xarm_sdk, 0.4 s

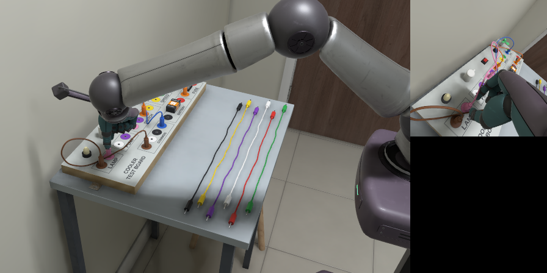R 714 99 900, 14 3 -99, 25 -97 0, 8, tips 15 31 124, 15 64 125, 6 44 74, -10 40 66, -21 39 59. Base. Camera 288 787 1534, 22 -76 -61, -94 -32 7
arm.set_servo_cartesian([713.7, 98.8, 899.8, 179.9, -8.0, 14.7])
arm.set_gripper_position(73)
arm.move_thumb(15.1, 30.6, 124.2)
arm.move_index(15.4, 63.7, 125.4)
arm.move_middle(6.0, 43.9, 73.6)
arm.move_ring(-9.9, 40.5, 65.9)
arm.move_little(-21.1, 39.4, 59.4)
base.move(0.0, 0.0, 0.0)

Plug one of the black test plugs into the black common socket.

arm.set_servo_cartesian([657.6, 107.3, 947.9, 179.8, -8.1, -6.4])
arm.set_gripper_position(72)
arm.move_thumb(15.1, 30.8, 124.2)
arm.move_index(15.1, 63.2, 125.6)
arm.move_middle(6.5, 43.9, 74.7)
arm.move_ring(-9.9, 40.6, 65.5)
arm.move_little(-20.9, 39.5, 59.5)
base.move(-0.2, 0.1, 0.0)
